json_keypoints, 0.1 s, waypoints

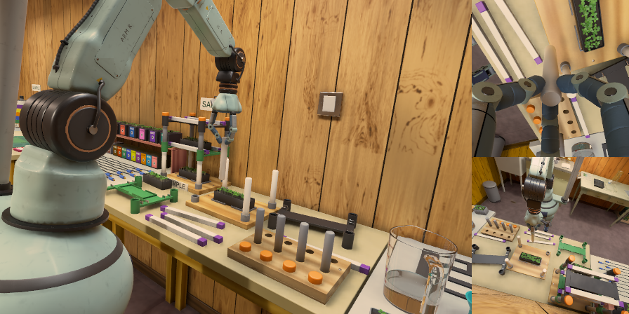R 467 54 270, 0 0 -100, 66 -75 0, 14, tips 0 -14 145, 13 8 145, -13 7 145. Base. Camera -255 -554 401, 78 60 -19, 62 -78 8
{"arm": {"points": [467.8, 54.1, 390.3, 456.1, 66.2, 270.3, 478.7, 40.8, 270.3], "thumb": [0.0, -14.3, 144.9], "index": [13.3, 7.9, 144.9], "middle": [-13.2, 7.4, 145.0]}, "base": [0.0, 0.0, 0.000]}

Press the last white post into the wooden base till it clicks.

{"arm": {"points": [471.5, 100.8, 365.3, 459.1, 115.2, 245.3, 483.9, 87.4, 245.2], "thumb": [0.0, 9.9, 129.5], "index": [-18.5, -10.2, 119.9], "middle": [17.5, -10.4, 120.4]}, "base": [-0.2, 0.0, 0.000]}
